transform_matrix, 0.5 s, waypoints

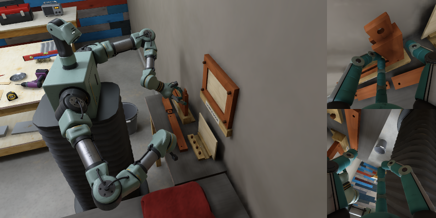R 382 -202 969, -7 64 -76, -99 -11 0, 37, tips 0 -62 147, 7 4 147, -8 4 147. L 549 139 964, 78 6 -62, 11 -99 4, 37, tips 0 62 146, 8 -4 147, -7 -4 147. Base. Camera 366 -965 1841, 5 76 -65, 99 -11 -5
right matrix: 0.080 -0.994 -0.074 0.382 -0.758 -0.109 0.643 -0.202 -0.648 0.005 -0.762 0.969; gripper: 0.037; thumb: 0.000 -0.062 0.147; index: 0.007 0.004 0.147; middle: -0.008 0.004 0.147
left matrix: 0.615 0.110 0.781 0.549 0.102 -0.993 0.060 0.139 0.782 0.043 -0.622 0.964; gripper: 0.037; thumb: 0.000 0.062 0.146; index: 0.008 -0.004 0.147; middle: -0.007 -0.004 0.147
base: 0.000 0.000 0.000

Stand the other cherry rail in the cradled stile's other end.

right matrix: 0.080 -0.994 -0.074 0.382 -0.759 -0.109 0.642 -0.201 -0.647 0.005 -0.763 0.969; gripper: 0.036; index: 0.007 0.004 0.146; middle: -0.007 0.004 0.147
left matrix: 0.640 0.352 0.683 0.496 0.298 -0.933 0.202 0.150 0.708 0.075 -0.702 0.974; gripper: 0.036; index: 0.007 -0.004 0.147
